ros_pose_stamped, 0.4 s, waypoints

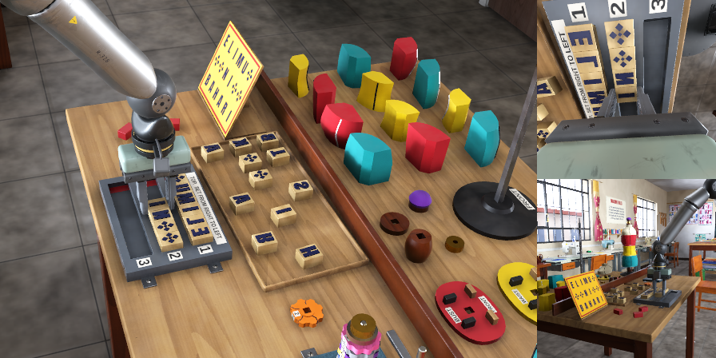R 467 171 816, 0 0 -100, -100 0 0, 35. Base. Camera 277 -789 1643, 30 73 -62, 94 -34 5
pose: {position: {x: 0.4673, y: 0.1708, z: 0.8156}, orientation: {x: 0.707, y: -0.707, z: 0.000, w: 0.002}}
gripper: {position: 0.0348}
base: {forward: 0.0000, left: 0.0000, turn_left: 0.000}

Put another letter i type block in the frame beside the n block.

pose: {position: {x: 0.4671, y: 0.1695, z: 0.8150}, orientation: {x: 0.707, y: -0.707, z: 0.002, w: 0.002}}
gripper: {position: 0.0498}
base: {forward: -0.0003, left: 0.0000, turn_left: 0.000}
